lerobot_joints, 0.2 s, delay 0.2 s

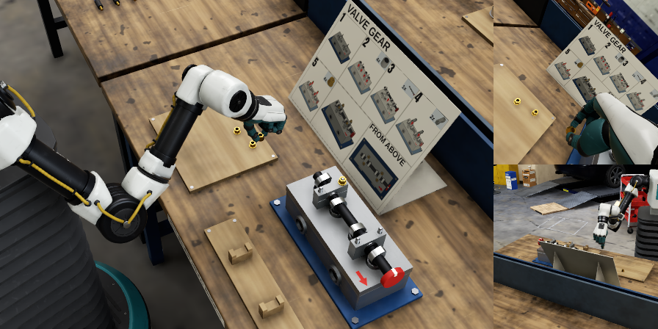R joints 22 25 110 22 -93 10, 512 -340 133, 0 0 -100, 100 -4 0, 2, tips 16 35 124, 16 58 125, 7 45 63, -10 42 56, -22 42 51. Torso joints 401. Base. Camera -161 -1059 1197, 43 48 -76, 75 -66 0
{"j1.pos": 21.9, "j2.pos": 24.6, "j3.pos": 110.3, "j4.pos": 22.2, "j5.pos": -92.9, "j6.pos": 9.9, "grip.pos": 2, "thumb_x.pos": 15.5, "thumb_y.pos": 34.7, "thumb_z.pos": 124.0, "index_x.pos": 16.4, "index_y.pos": 57.9, "index_z.pos": 125.1, "middle_x.pos": 6.9, "middle_y.pos": 45.3, "middle_z.pos": 62.7, "ring_x.pos": -10.1, "ring_y.pos": 42.1, "ring_z.pos": 56.2, "little_x.pos": -21.9, "little_y.pos": 41.6, "little_z.pos": 50.9, "t1.pos": 400.6, "forward.pos": 0.0, "left.pos": 0.0, "turn_left.pos": 0.0}

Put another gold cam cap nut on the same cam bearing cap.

{"j1.pos": 24.4, "j2.pos": 30.9, "j3.pos": 107.5, "j4.pos": 17.8, "j5.pos": -95.6, "j6.pos": 24.6, "grip.pos": 0, "thumb_x.pos": 17.0, "thumb_y.pos": 44.8, "thumb_z.pos": 121.0, "index_x.pos": 17.8, "index_y.pos": 47.7, "index_z.pos": 121.7, "middle_x.pos": 6.9, "middle_y.pos": 44.4, "middle_z.pos": 63.3, "ring_x.pos": -10.6, "ring_y.pos": 41.6, "ring_z.pos": 56.9, "little_x.pos": -21.5, "little_y.pos": 41.6, "little_z.pos": 50.8, "t1.pos": 400.6, "forward.pos": -0.1, "left.pos": -0.2, "turn_left.pos": 0.0}
